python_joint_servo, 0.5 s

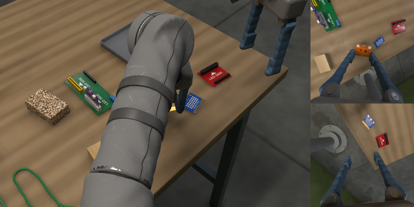R joints 63 41 -54 98 126 -139 30, 547 -240 152, 0 3 -100, 94 -33 -1, 77. L joints 65 12 -66 76 90 -98 55, 627 -36 76, 19 -25 -95, -54 -84 11, 48. Camera 279 328 651, 48 -46 -75, -69 -72 1
right.servo_j([1.103, 0.709, -0.938, 1.704, 2.196, -2.422, 0.523])
right.gripper.move(0.077)
left.servo_j([1.127, 0.203, -1.160, 1.328, 1.565, -1.712, 0.954])
left.gripper.move(0.048)

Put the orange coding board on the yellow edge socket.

right.servo_j([1.117, 0.504, -0.770, 1.437, 2.203, -2.399, 0.158])
right.gripper.move(0.064)
left.servo_j([0.973, 0.352, -1.007, 1.510, 1.458, -1.376, 0.476])
left.gripper.move(0.038)
